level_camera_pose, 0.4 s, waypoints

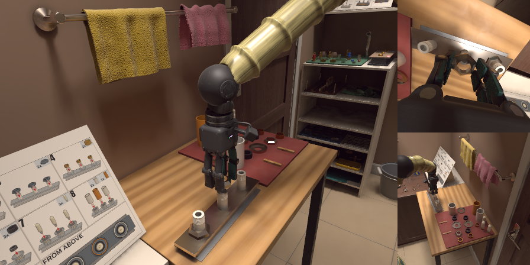R 34 366 541, 0 100 1, -60 1 -80, 47. Camera 1315, -2 41 91, 100 6 0
R508591385500600501440501420047

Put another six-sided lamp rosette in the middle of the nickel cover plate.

R508595385500600501440500420033
